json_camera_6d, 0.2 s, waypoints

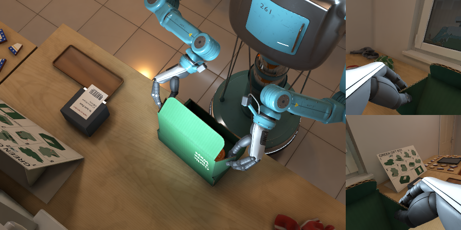R -29 -30 1331, -12 95 27, -98 -15 10, 0, tips 16 39 124, 21 53 125, 4 51 124. L 167 131 1251, -72 46 51, -26 -87 42, 0, tips 15 -42 124, 21 -55 125, 3 -54 125. Base. Camera 1382, -2 -42 -91
{"right": {"position": [-0.029, -0.030, 1.331], "rotation": [-0.133, 0.256, -0.958, -0.984, -0.151, 0.096], "gripper": 0.000, "thumb": [0.016, 0.039, 0.124], "index": [0.021, 0.053, 0.125], "middle": [0.004, 0.051, 0.124]}, "left": {"position": [0.167, 0.131, 1.251], "rotation": [-0.638, -0.170, -0.751, -0.262, -0.869, 0.420], "gripper": 0.000, "thumb": [0.015, -0.042, 0.124], "index": [0.021, -0.055, 0.125], "middle": [0.003, -0.054, 0.125]}, "base": [0.000, 0.000, 0.000]}

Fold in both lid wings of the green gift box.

{"right": {"position": [-0.010, -0.022, 1.333], "rotation": [-0.174, 0.204, -0.963, -0.966, -0.225, 0.127], "gripper": 0.001, "thumb": [0.017, 0.049, 0.120], "index": [0.020, 0.045, 0.122], "middle": [0.005, 0.048, 0.123]}, "left": {"position": [0.157, 0.117, 1.265], "rotation": [-0.598, -0.141, -0.789, -0.337, -0.849, 0.407], "gripper": 0.000, "thumb": [0.016, -0.054, 0.120], "index": [0.020, -0.048, 0.123], "middle": [0.004, -0.050, 0.123]}, "base": [0.000, 0.000, 0.000]}
